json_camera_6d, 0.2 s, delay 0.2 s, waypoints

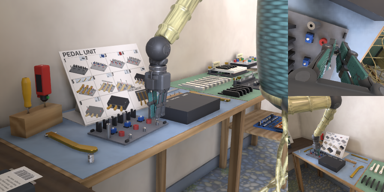R 47 58 1243, -1 97 26, 81 16 -57, 14. Camera 432, 0 -97 -26
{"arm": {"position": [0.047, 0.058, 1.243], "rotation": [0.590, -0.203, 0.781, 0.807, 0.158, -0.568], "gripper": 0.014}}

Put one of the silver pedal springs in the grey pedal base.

{"arm": {"position": [0.047, 0.068, 1.246], "rotation": [0.591, -0.201, 0.781, 0.807, 0.158, -0.570], "gripper": 0.011}}
